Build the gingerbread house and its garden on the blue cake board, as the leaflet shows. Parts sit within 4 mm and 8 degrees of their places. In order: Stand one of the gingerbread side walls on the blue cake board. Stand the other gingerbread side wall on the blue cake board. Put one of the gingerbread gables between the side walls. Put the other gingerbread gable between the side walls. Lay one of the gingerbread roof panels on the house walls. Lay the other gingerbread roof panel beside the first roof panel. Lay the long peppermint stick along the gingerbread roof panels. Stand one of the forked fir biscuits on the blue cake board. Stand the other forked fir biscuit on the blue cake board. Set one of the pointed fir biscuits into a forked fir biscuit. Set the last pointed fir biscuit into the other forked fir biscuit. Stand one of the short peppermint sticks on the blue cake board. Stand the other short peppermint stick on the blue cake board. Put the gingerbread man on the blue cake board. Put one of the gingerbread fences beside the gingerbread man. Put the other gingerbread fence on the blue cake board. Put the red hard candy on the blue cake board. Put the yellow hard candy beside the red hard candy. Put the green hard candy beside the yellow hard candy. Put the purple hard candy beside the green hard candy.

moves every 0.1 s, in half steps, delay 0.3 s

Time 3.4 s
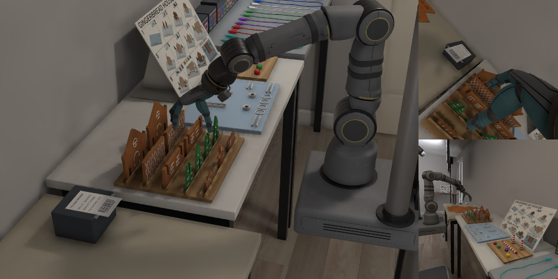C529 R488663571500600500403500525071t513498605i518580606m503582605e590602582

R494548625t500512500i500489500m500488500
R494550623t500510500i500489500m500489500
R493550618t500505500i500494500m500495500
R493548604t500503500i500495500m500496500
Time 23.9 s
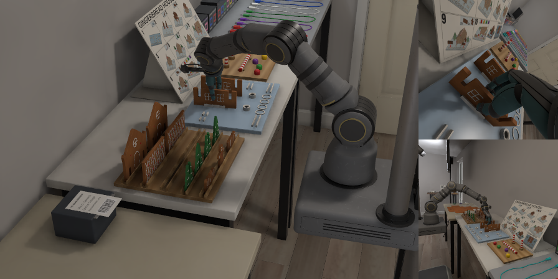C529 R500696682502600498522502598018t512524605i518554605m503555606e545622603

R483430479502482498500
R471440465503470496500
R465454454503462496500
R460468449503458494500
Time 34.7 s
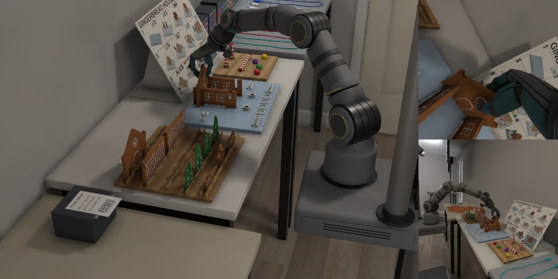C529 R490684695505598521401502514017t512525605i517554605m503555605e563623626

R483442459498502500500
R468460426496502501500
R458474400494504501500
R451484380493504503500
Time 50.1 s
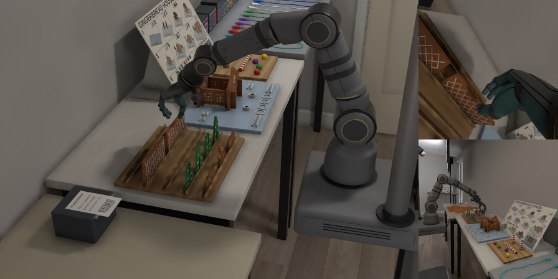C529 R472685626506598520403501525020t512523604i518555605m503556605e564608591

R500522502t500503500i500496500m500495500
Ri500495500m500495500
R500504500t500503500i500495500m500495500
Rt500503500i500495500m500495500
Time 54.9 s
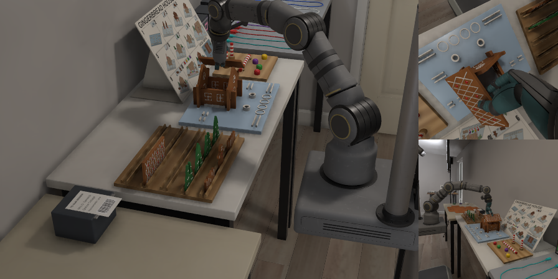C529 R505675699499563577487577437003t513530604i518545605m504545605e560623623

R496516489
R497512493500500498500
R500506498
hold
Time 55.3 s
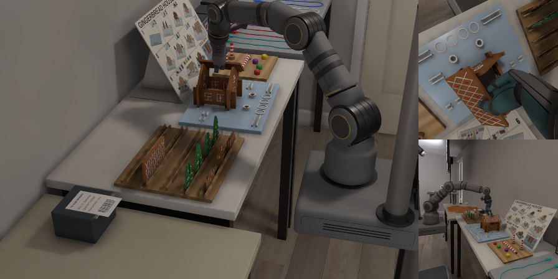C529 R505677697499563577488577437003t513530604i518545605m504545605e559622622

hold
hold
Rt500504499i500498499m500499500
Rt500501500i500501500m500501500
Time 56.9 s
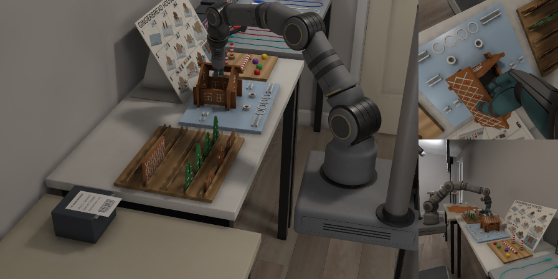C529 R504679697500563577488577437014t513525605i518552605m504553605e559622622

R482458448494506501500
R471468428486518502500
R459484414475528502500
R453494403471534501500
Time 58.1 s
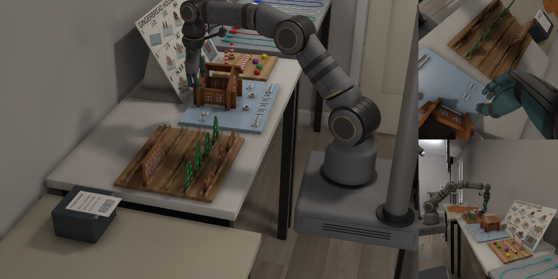C529 R489674659523584549459554426019t513524605i518555605m504555605e553622615

R476504449469536503500
R476504451469536503500
R477504456469536503500
R479504458469536503500
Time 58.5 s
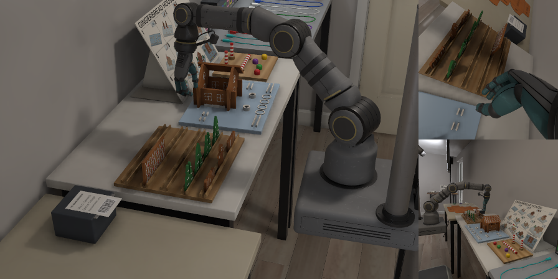C529 R484675646530592527443539428019t513524605i518555605m504555605e550624615

R482506463469536501500
R484504463469536503500
R484504465471536503500
R484504465471536503500
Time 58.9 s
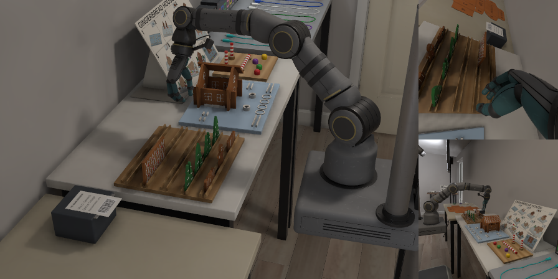C529 R480676638531595503427526437019t513524605i518555605m504555605e550625616

R484506465471536503500
R484506465469536503500
R486506465469536503500
R486506463469536503500
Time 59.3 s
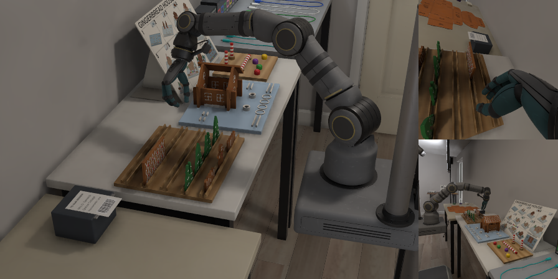C529 R477677630528594479414515451019t513524605i518555605m504555605e552624616

R486508463469536503500
R486506465469536503500
R486508465469536503500
R486508463471536503500
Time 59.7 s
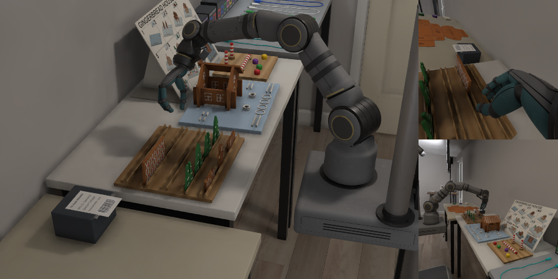C529 R474678623519588457405506469019t513524605i518555605m504555605e555621616

R486510463471536501500
R486510463469536501500
R488512464469536503500
R488514464469536503500
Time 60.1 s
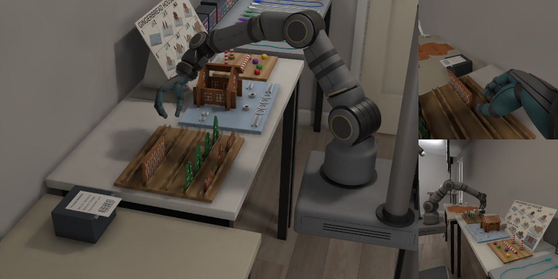C529 R471679616506579439400500490019t513524605i518555605m504555605e558619615

R488516464473534504500
R489516468475530502500
R492518476482522501500
R494520487488514500500
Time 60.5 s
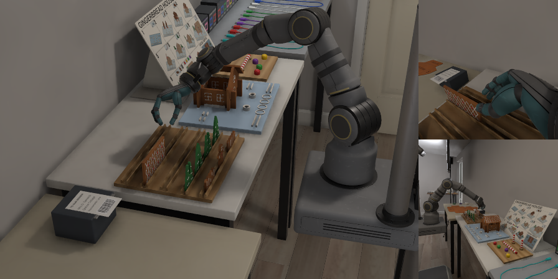C529 R468681609490566425401499512019t513524605i518555605m504555605e561616614

R497518493
hold
R500504500
hold
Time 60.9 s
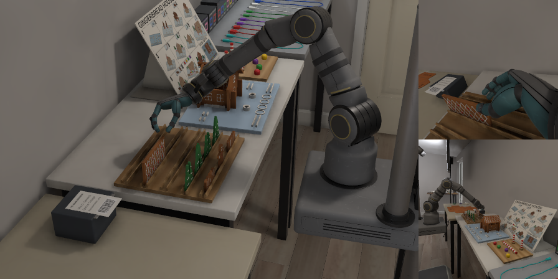C529 R466684605480558421403500525019t513524605i518555605m504555605e562616614

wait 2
R498508500
R498518500
R498534500500502502500
R498542500t500504500i500497500m500497500
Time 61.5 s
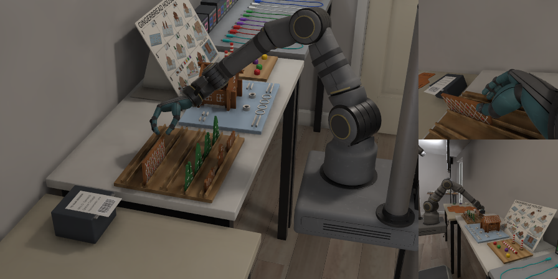C529 R466685605480557421403500525019t513524605i518555605m504555605e562616615

R500540500t500506500i500495500m500495500
R500532502t500506500m500495500
R500518502t500505500i500495500m500495500
Rt500505500i500495500m500495500
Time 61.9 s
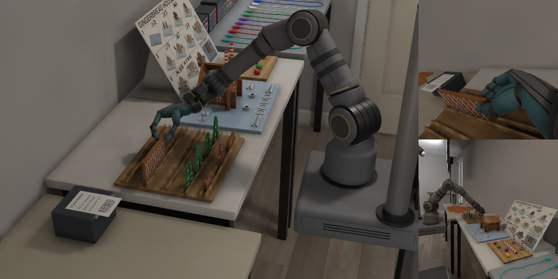C529 R465691605478557421403499526016t513525605i518554605m504554605e560618617

Rt500505500i500495500m500495500
Rt500501500i500496500m500495500
Rt500505498i499497499m500499499
R500498500t501510496i499496498m500499498
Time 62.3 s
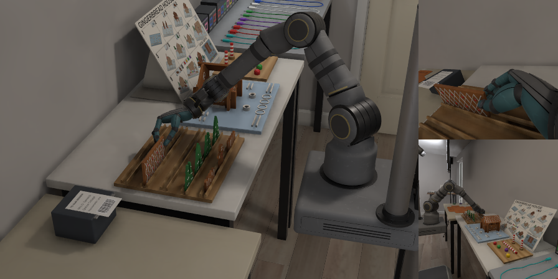C529 R465694605478557421403499526005t513531605i518548606m504548606e559620619

R500490500t501513495i499495497m500498498
R500480500t501511496
R500464500i500493498m500496499
R500454500
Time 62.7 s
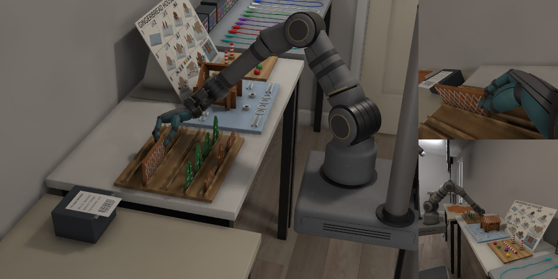C529 R465694605478557421403499526003t513532605i518547606m503548605e559620619

R500446500i500492497
R503446505498502500500
R515454521492510497500
R528466539487518496500
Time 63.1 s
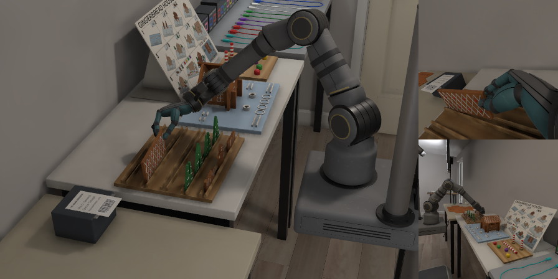C529 R465688605478557421403499526003t513532604i518548606m503547605e561618617

R539476555481528493500
R546482562477532492500
R550484567475536492500
R551488569475536492500
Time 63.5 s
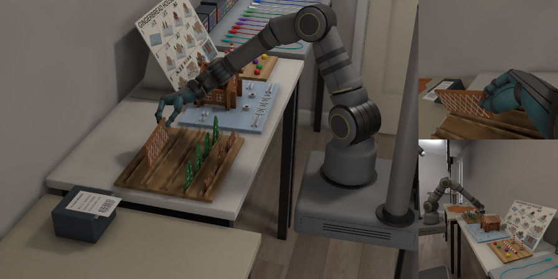C529 R468680609474554420406503533003t513532604i518547605m503547605e565614613

R549488569475538492500
R549488569475536492500
R549488569475536492500
R550490567475536492500
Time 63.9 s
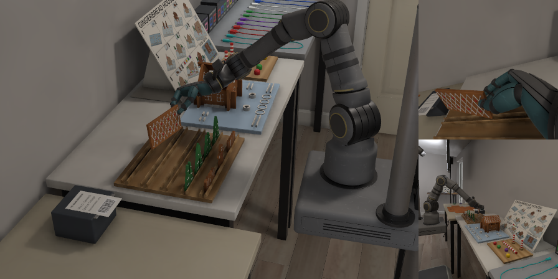C529 R477677620459544420415513551003t513532604i518547605m503547605e571610611

R550490567475536490500
R550490567475536490500
R550490567475536490500
R550490567475536492500
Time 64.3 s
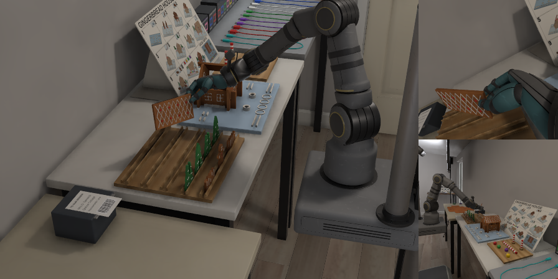C529 R485675632443534425429526566003t513532604i518547605m503547605e576608608

R550492565475538492500
R550492565475538492500
R548492565475538492500
R550490567475536492500
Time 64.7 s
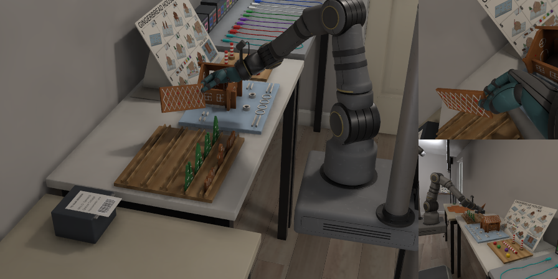C529 R493673644429527435447540574003t513532604i518547605m503547605e580606605

R548492567475536492500
R548490567475536490500
R546492564477534490500
R544494562479534492500
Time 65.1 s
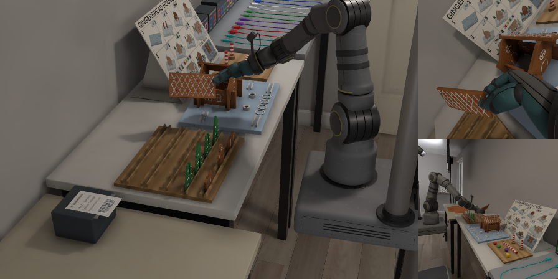C529 R502671656417522449467554577003t513532604i518547605m503547605e582605603

R543496560479532492500
R541498559479532492500t500510497i499494498m501496498
R538500555481528493500
R532504550483526493500
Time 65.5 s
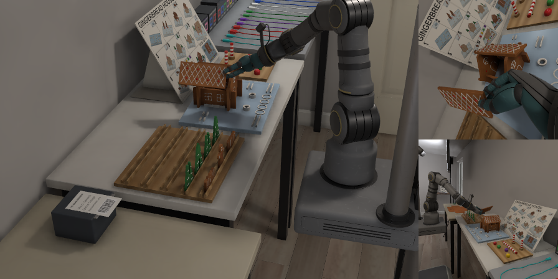C529 R510670668409520464486566574003t513532604i518547605m503547605e583605602

R524510538488518496500
R514514527
R506512513498504500500
hold
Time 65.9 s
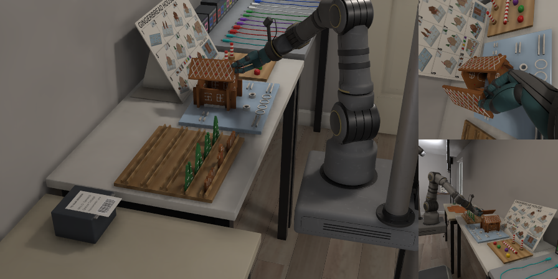C529 R517670678405521478501575567003t513531605i518547605m504546605e584605604

hold
hold
R498506502500500502500
R499512504499500504500
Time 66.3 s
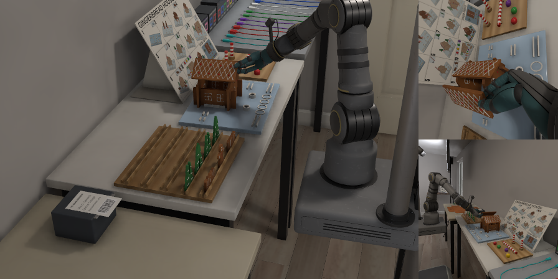C529 R518672681404521480503576565003t513531605i518547605m504546605e584606606

R499518506497498506500
R501520508497498506500
R500518510
R502518511e505508519
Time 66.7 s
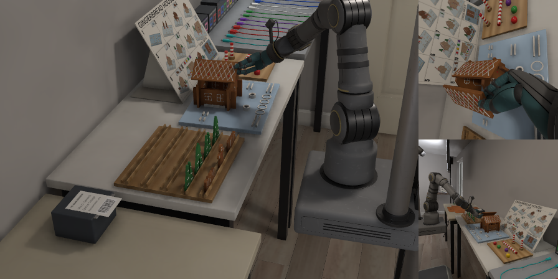C529 R518673681404520480502576565003t513531605i518547605m504546605e584606606

R502516511
R503516509
R501514506
R499510504
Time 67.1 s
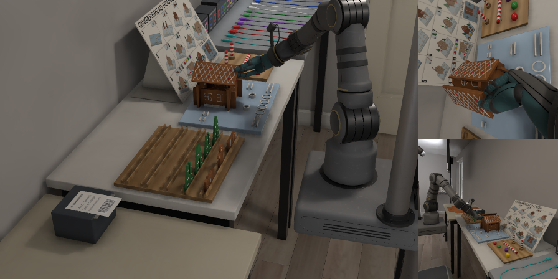C529 R518677682404518479500577564003t513531605i518547605m504546605e583607610

R499506504
hold
hold
hold
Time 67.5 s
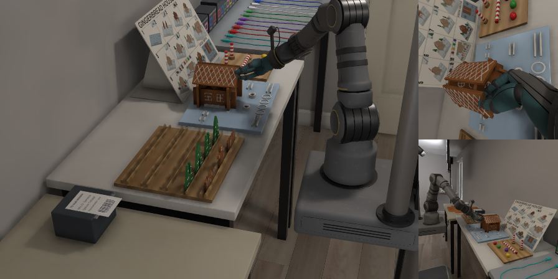C529 R518679684404518479500577564003t513531605i518547605m504546605e584608612

Rt500508497i500495498m500498499
Rt500503500i500498500m500499500
Rt500499500i500501500m500501500
Rt500499500i500502500m500502500
R498500500t500499500i500502500m500502500
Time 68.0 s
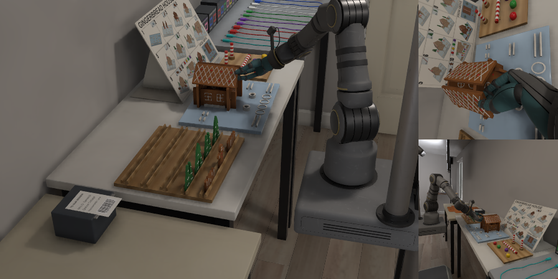C529 R518679684404518479500577564003t513531605i518547605m504546605e584609613

Rt500498500i500503500m500503500
Rt500497499i500503500m500503500
hold
hold
Rt500499500
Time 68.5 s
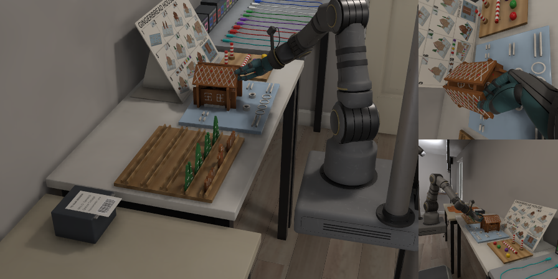C529 R518679684404518479500577564008t513529605i518549606m504549605e584609613

R500500500t500497500i500503500m500503500
R502500500500498498500t500497500i500504500m500504500
R504500499499496496500
R508498499497490491500
R514498498496486489500
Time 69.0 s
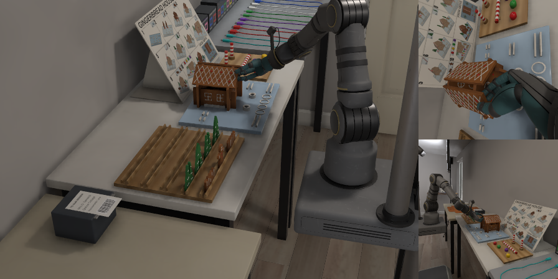C529 R518679684404518479500577564013t513526604i518552605m504552605e584609613

R521498497495478483500
R523494496495474481500
R523474498495476481500
R517452497497480483500
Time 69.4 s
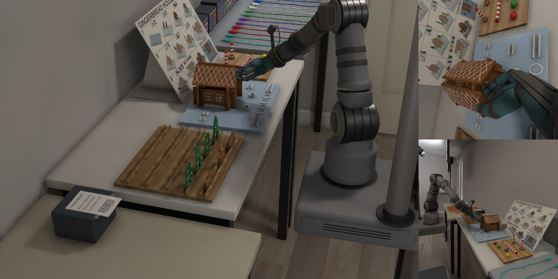C529 R520679683406521474500578563019t513524604i518555605m504555605e584609613

R510434500498488489500
R504432499
R500444500
R500462500
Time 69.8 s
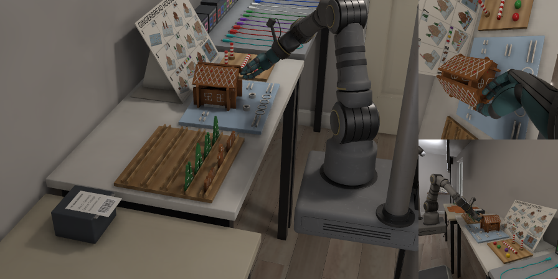C529 R524676682413530461500579561019t513524604i518555605m504555605e583609614

R498480500
hold
hold
hold
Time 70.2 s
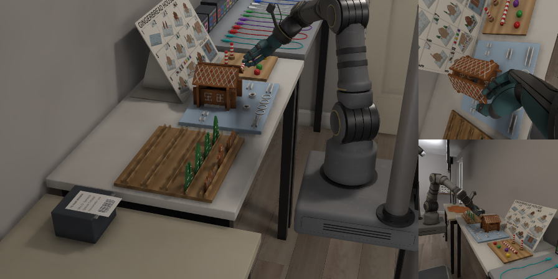C529 R525666682415532458500580560019t513523604i518555605m504555605e584608611

hold
B499494500
B497484500
B495472500
B494460500
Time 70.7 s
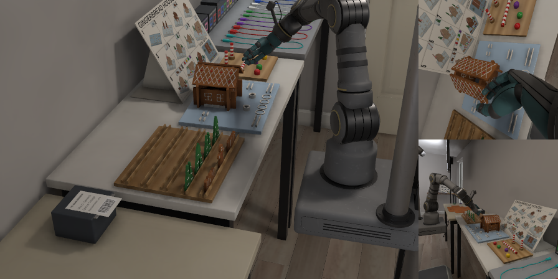C529 R525665682415532458500580561019t513523604i518555605m504555605e584608611

B492450500
B491441500
B490436500
B489431500
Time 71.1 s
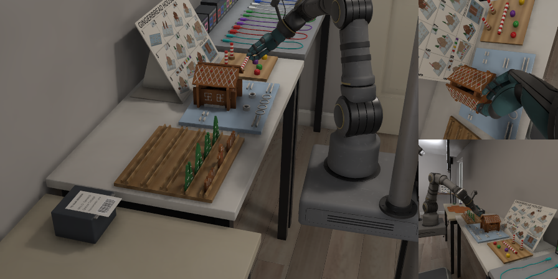C529 R530665693415532458500579561019t513523604i518555605m504555605e588608619

B488429500
B488428500
B489431500
B490435500
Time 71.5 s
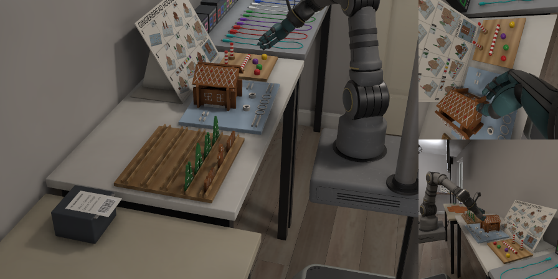C529 R540665717415532458500580561019t513523604i518555605m504555605e597608642

B491442500
B492450500
B494460500
B495471500
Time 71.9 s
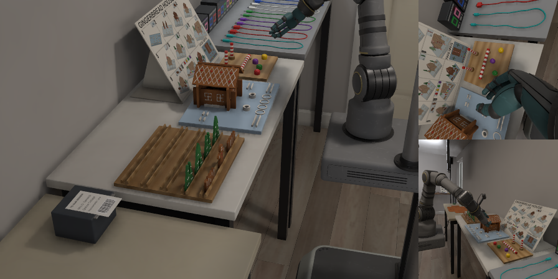C529 R551665742415532458500580560019t513523604i518555605m504555605e608608668

B497483500
hold
hold
hold
